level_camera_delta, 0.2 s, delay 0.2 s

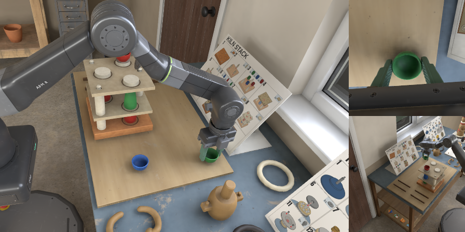R 212 687 595, 0 100 0, 91 0 41, 53. Base. Camera 724, 8 66 75, 99 -13 0

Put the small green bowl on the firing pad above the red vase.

R500487500500500500494 B500500500
